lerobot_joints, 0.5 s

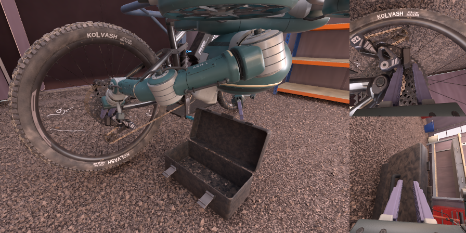R joints 0 75 -129 81 -151 -74 -114, -111 -229 296, 10 92 -39, 33 33 88, 24. L joints 69 3 -76 48 62 -39 -2, 548 -52 373, 56 -46 -69, 70 70 10, 22. Torso joints 22. Camera 197 624 675, 6 -91 -41, -100 -6 -1
{"right_j1.pos": -0.5, "right_j2.pos": 74.6, "right_j3.pos": -129.3, "right_j4.pos": 80.7, "right_j5.pos": -150.7, "right_j6.pos": -73.8, "right_j7.pos": -114.0, "right_grip.pos": 30, "left_j1.pos": 69.0, "left_j2.pos": 2.6, "left_j3.pos": -76.2, "left_j4.pos": 47.5, "left_j5.pos": 61.5, "left_j6.pos": -39.0, "left_j7.pos": -1.8, "left_grip.pos": 27, "t1.pos": 21.9}

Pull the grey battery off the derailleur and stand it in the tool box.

{"right_j1.pos": -0.3, "right_j2.pos": 74.7, "right_j3.pos": -129.3, "right_j4.pos": 80.6, "right_j5.pos": -150.8, "right_j6.pos": -73.9, "right_j7.pos": -113.9, "right_grip.pos": 30, "left_j1.pos": 68.9, "left_j2.pos": 2.1, "left_j3.pos": -76.2, "left_j4.pos": 46.8, "left_j5.pos": 61.4, "left_j6.pos": -38.8, "left_j7.pos": -1.9, "left_grip.pos": 0, "t1.pos": 21.7}
